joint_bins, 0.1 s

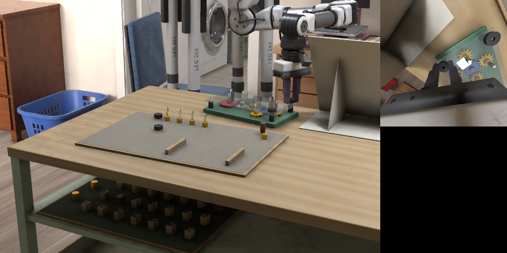R joints -46 97 86 108 -97 -91 -73, 714 -67 61, 1 0 -100, 20 -98 0, 23. Torso joints 607. Base. Camera 2339 -992 604, -89 33 -32, 35 94 -1

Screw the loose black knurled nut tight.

128 128 128 128 128 128 132 88 128 128 128 128
